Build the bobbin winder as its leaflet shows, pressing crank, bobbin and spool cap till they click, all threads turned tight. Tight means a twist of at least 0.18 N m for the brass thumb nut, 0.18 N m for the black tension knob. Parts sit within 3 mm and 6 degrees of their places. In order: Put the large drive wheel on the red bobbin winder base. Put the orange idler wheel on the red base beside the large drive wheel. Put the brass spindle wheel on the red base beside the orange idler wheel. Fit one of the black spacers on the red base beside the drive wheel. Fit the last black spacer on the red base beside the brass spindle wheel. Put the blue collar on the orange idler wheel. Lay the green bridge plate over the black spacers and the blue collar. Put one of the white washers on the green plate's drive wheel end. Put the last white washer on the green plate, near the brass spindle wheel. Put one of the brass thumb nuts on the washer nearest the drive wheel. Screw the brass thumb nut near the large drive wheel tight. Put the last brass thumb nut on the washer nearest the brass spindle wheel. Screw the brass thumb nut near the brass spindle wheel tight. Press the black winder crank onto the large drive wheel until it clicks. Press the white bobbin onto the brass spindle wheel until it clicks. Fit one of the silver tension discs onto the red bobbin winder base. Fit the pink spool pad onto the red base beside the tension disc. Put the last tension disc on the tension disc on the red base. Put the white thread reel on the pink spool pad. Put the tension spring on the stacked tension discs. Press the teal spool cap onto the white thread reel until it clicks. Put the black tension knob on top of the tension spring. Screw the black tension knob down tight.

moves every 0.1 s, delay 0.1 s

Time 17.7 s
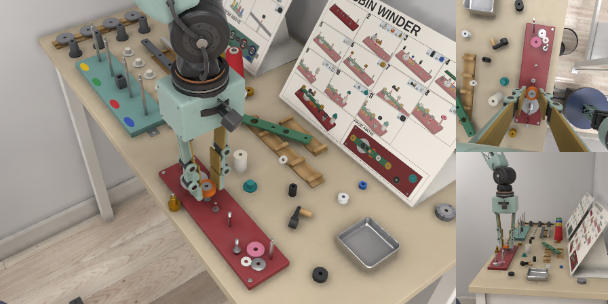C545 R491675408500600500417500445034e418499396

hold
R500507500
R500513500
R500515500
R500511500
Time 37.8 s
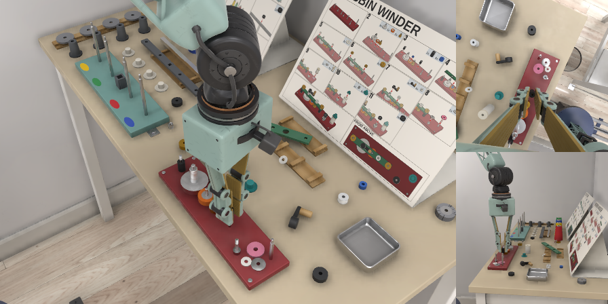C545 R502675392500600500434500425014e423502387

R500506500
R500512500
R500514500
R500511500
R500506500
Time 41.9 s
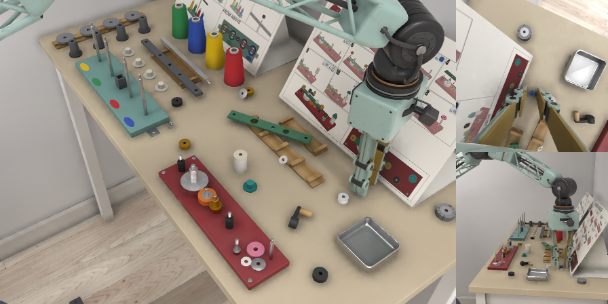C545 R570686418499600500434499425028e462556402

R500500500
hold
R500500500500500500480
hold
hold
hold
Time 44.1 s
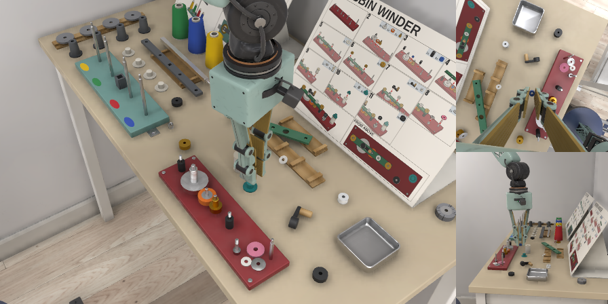C545 R510669410502600500434502425014e425505397

R448493493
R464507495
R483522497
R496520499
hold
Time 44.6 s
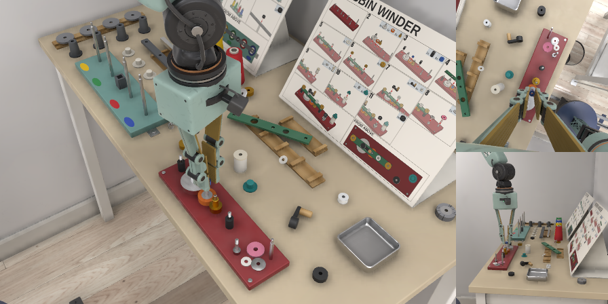C545 R491672408500600500434500425014e414496396

R501499500
R501500500500500499500
hold
hold
R500502500
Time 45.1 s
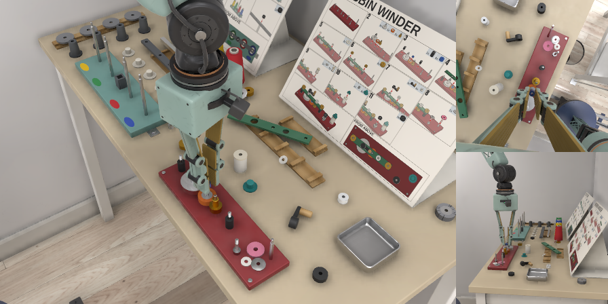C545 R491672408500600500434500425014e416497396

R500505500
R500508499
R500509499
R500506500
hold
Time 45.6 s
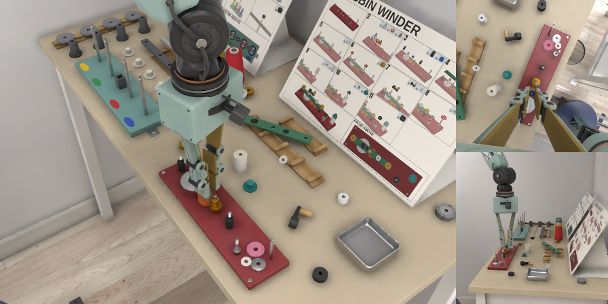C545 R491675408500600500434500425014e417499396

hold
hold
R500505500
R500510500
R500509500
R500504500500500500514
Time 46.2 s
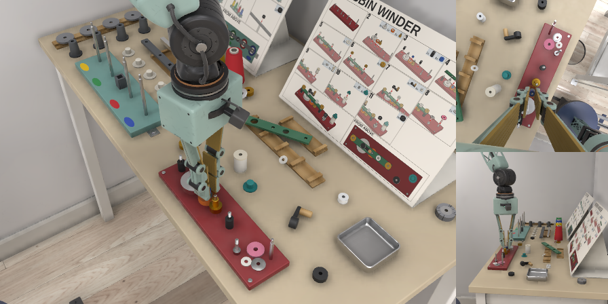C545 R491678408500600500434500425014e419500397

hold
R500501500
hold
R500497500
R500482501
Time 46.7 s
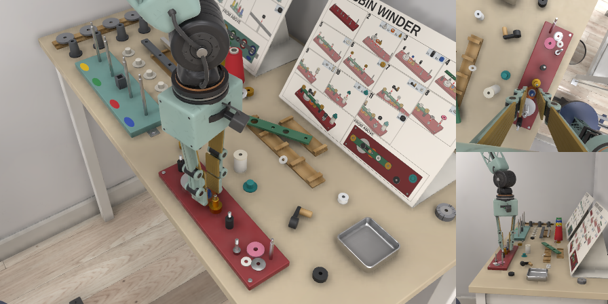C545 R491679408500600500434500425028e420501397

R502469504
R512473519500498500500
R523488535500495501509
R529500545500494501500
R530503547500494500500
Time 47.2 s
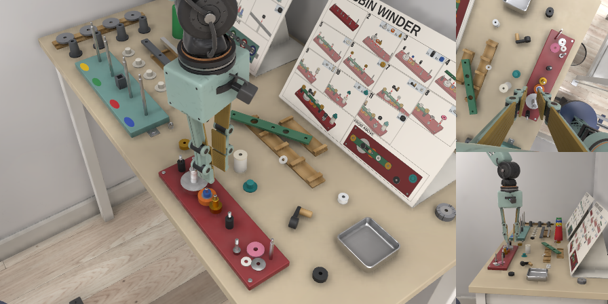C545 R494669413501600500435500424028e416498400

R530506547500494500500
R529506547501494499500
R530506546501494499500
R530505547502494498500
R530507547502493498500
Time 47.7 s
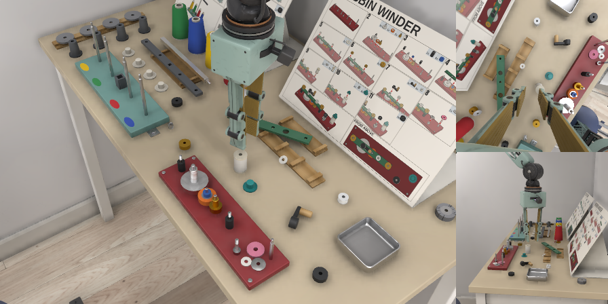C545 R512670440499600499445498416037e426510414

R528508544501494498500
R522517534501496499500
R513524521502497499500
R506518509
hold
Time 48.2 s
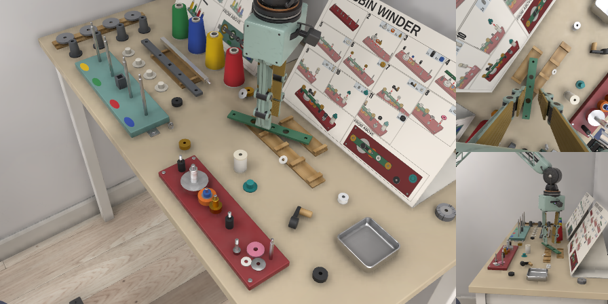C545 R524677459498600498453498412037e436524426

hold
hold
R500509500501500498500
R500515500
R500513500500501499500
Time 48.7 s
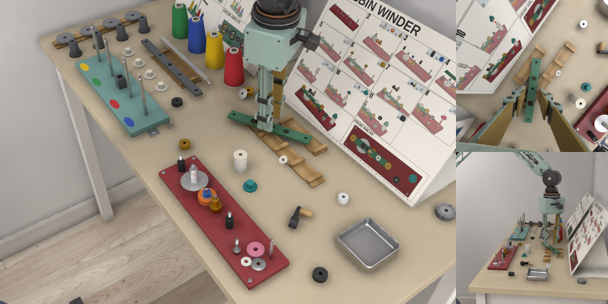C545 R525680460500600500453500411037e436525426

R500506500
R500502500500500500479
hold
hold
hold
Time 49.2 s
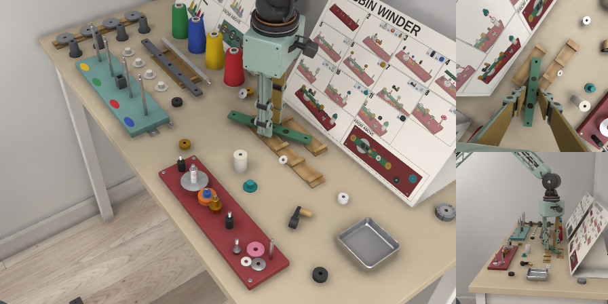C545 R525683460500600500453500412034e437526427

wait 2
R500501501
R500499501
R499495500
R496482494500501500500
R491470487500504500500
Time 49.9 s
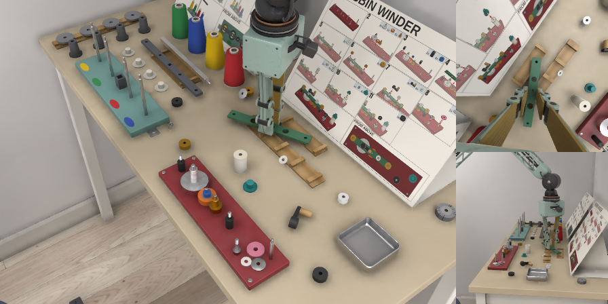C545 R525682460501600500453500412024e437526427

R482471474500508500500
R474481462500511501500
R470487456500512501500
R469487455500512502500
R469487456499512503500
